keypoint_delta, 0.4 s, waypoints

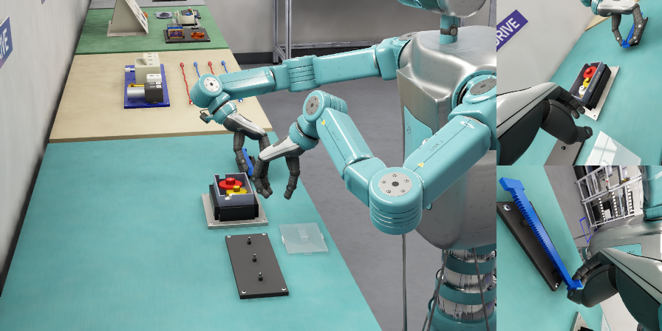R 2 702 1929, 6 88 -47, 99 0 13, 17, tips 15 30 125, 21 61 126, 4 63 125. L 54 654 1644, -1 100 0, 93 1 -36, 28, tips 15 -25 125, 21 -68 125, 4 -69 125. Base. Camera 738, 0 34 94, 100 1 0

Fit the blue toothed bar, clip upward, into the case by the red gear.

R500500500514500502485500498t503521493i499486495m500494498 L531506459510500513494501485t500500500i500500500m500500500 B500500500
